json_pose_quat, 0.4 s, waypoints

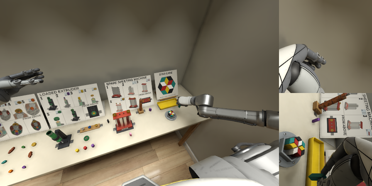R 532 -521 115, 42 -33 -85, 62 79 0, 1, tips 16 37 134, 18 62 135, 7 48 68, -11 46 60. L 598 287 517, 44 -90 -1, -89 -44 12, 104, tips 9 10 133, 25 -112 135, 7 -113 135, -11 -113 131. Base. Camera 133 -26 730, 71 -22 -67, -30 -95 0
{"right": {"position": [0.532, -0.521, 0.115], "rotation": [0.261, 0.313, 0.909, -0.090], "gripper": 0.001, "thumb": [0.016, 0.037, 0.134], "index": [0.018, 0.062, 0.135], "middle": [0.007, 0.048, 0.068], "ring": [-0.011, 0.046, 0.060]}, "left": {"position": [0.598, 0.287, 0.517], "rotation": [0.409, 0.624, -0.339, 0.573], "gripper": 0.104, "thumb": [0.009, 0.010, 0.133], "index": [0.025, -0.112, 0.135], "middle": [0.007, -0.113, 0.135], "ring": [-0.011, -0.113, 0.131]}, "base": [0.000, 0.000, 0.000]}

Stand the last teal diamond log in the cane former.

{"right": {"position": [0.514, -0.472, 0.098], "rotation": [0.263, 0.251, 0.929, -0.070], "gripper": 0.000, "thumb": [0.017, 0.048, 0.131], "index": [0.019, 0.051, 0.132], "ring": [-0.011, 0.045, 0.061]}, "left": {"position": [0.598, 0.288, 0.516]}}
